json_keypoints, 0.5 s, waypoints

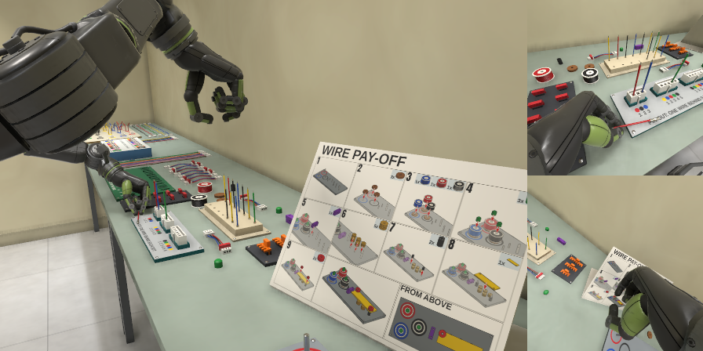R 503 -193 327, 0 0 -100, 100 0 0, 7, tips 17 31 107, 18 62 108, 7 44 74, -10 40 66, -21 39 60. L 454 400 18, -11 -57 -81, -99 13 4, 0, tips 15 -38 124, 17 -54 126, 7 -44 73, -10 -40 65, -22 -39 59. Base. Camera 240 -896 424, 42 87 -24, 89 -45 -5
{"right": {"points": [502.1, -192.7, 446.7, 489.0, -192.9, 326.7, 516.1, -192.9, 326.8], "thumb": [17.1, 30.9, 106.5], "index": [17.8, 62.4, 107.6], "middle": [6.6, 43.5, 73.8], "ring": [-10.2, 40.1, 65.9], "little": [-21.2, 39.1, 59.5]}, "left": {"points": [467.4, 469.3, 115.6, 444.2, 401.8, 18.7, 464.0, 399.1, 17.9], "thumb": [15.0, -38.4, 124.4], "index": [16.6, -53.8, 125.7], "middle": [6.5, -43.9, 73.4], "ring": [-9.9, -40.4, 65.1], "little": [-21.6, -39.2, 58.8]}, "base": [0.0, 0.0, 0.000]}

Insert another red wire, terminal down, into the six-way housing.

{"right": {"points": [502.0, -192.6, 446.8, 488.8, -192.8, 326.8, 516.2, -192.9, 326.9], "thumb": [17.0, 30.8, 106.6], "index": [17.4, 62.4, 107.5], "middle": [6.6, 43.9, 73.2], "ring": [-10.3, 40.0, 65.9], "little": [-21.5, 39.1, 59.1]}, "left": {"points": [465.5, 459.7, 180.8, 443.1, 401.9, 77.5, 463.4, 399.3, 76.6], "thumb": [15.2, -40.9, 124.3], "index": [16.7, -50.5, 124.8], "middle": [6.5, -43.8, 71.3], "ring": [-9.9, -40.4, 63.7], "little": [-20.6, -39.2, 56.9]}, "base": [0.0, 0.1, 0.000]}
